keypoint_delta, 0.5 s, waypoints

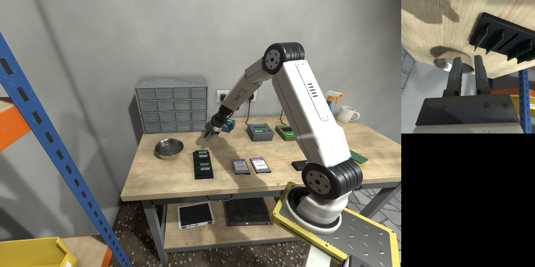R 33 492 703, -46 89 -1, 43 22 -87, 18. Camera 586, 0 55 83, 100 0 0

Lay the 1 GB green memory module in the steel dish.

R476512451515507499489492490
